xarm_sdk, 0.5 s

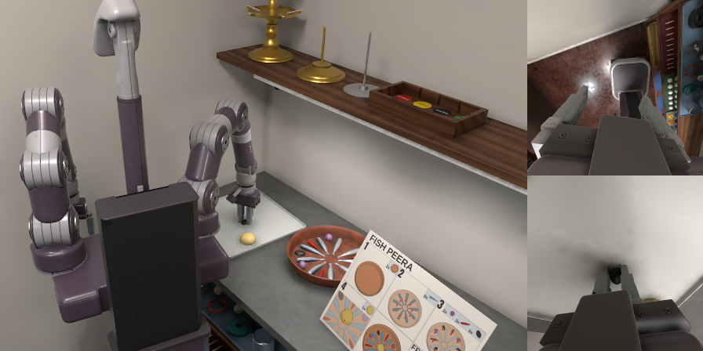R 327 -466 16, 0 0 -100, -76 -65 0, 22. L 293 128 136, -1 0 -100, -26 -97 0, 94. Base. Camera -1173 246 1118, 78 -40 -48, -45 -89 3
right.set_servo_cartesian([326.7, -465.9, 16.1, -180.0, 0.3, -49.5])
right.set_gripper_position(202)
left.set_servo_cartesian([293.3, 128.0, 136.4, 179.9, 0.4, -15.2])
left.set_gripper_position(850)
base.move(0.0, 0.0, 0.0)

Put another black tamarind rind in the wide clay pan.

right.set_servo_cartesian([321.6, -471.7, 45.6, -180.0, 0.3, -49.5])
right.set_gripper_position(177)
base.move(0.0, -0.1, 0.0)
